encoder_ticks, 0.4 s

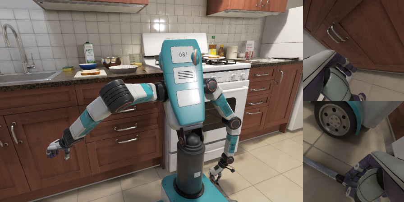R joints 14 42 -75 46 4 28 -3, 104 -328 38, -1 -10 -99, 22 97 -10, 13, tips 14 32 122, 30 58 122, 7 62 123, -8 29 65, -17 31 57. L joints 95 147 -116 109 -7 -3 106, 148 700 549, 16 18 -97, -64 -73 -24, 50, tips 15 -15 122, 21 -80 123, 4 -80 122, -12 -81 119, -28 -82 106. Torso joints 41. Camera -666 467 1075, 89 -31 -32, -34 -94 -3
2210,2521,1196,2572,2098,2365,2009,13,14,32,122,30,58,122,7,62,123,-8,29,65,-17,31,57,3127,3718,727,3286,1969,2011,3253,50,15,-15,122,21,-80,123,4,-80,122,-12,-81,119,-28,-82,106,41

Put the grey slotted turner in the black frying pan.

2209,2529,1197,2585,2098,2359,2010,1,22,76,95,20,39,115,5,38,110,-8,29,64,-16,31,57,3127,3718,727,3285,1969,2012,3253,51,15,-15,122,21,-81,123,4,-80,122,-12,-81,119,-27,-83,106,41
